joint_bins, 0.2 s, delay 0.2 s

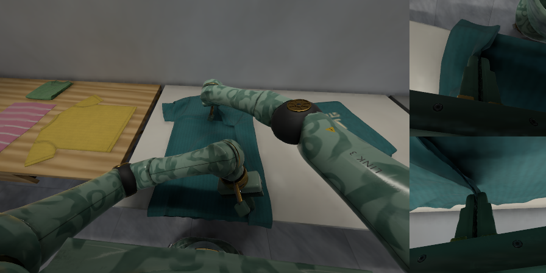R joints 91 -9 -108 37 72 -65 81, 730 -10 49, 66 -12 -74, 0 99 -16, 2. L joints 50 5 -70 112 93 -104 119, 275 -124 34, -25 -48 -84, 0 87 -49, 2. Torso joints 281. Base. Camera 165 6 489, 62 5 -78, 8 -100 0

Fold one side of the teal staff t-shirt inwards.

123 121 128 115 126 133 123 0 124 136 131 135 127 132 121 0 128 128 128 128
